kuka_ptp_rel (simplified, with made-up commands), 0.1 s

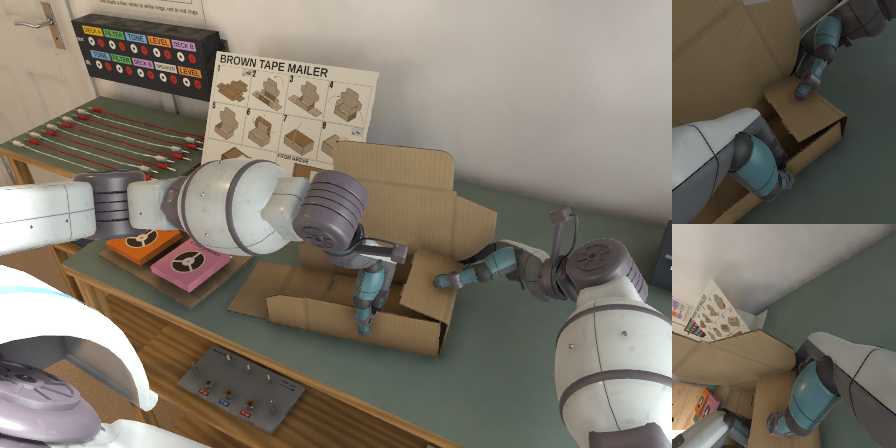R joints 68 53 -40 85 117 -65 27, 728 -238 79, -43 85 -30, 86 29 -42, 47, tips 22 13 153, 21 107 154, 9 54 87. L joints 91 13 -76 108 42 -106 90, 602 -161 46, -25 -4 -97, -96 -12 25, 0, tips 21 -40 152, 26 -57 151, 6 -57 150. Torso joints 406. Base. Camera 56 -500 710, 66 47 -59, 54 -84 -6

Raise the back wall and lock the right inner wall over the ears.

R: PTP_REL {A1 0.20, A2 -0.21, A3 -0.10, A4 -0.61, A5 0.78, A6 -0.88, A7 1.38}
R: GRIP(44.6)
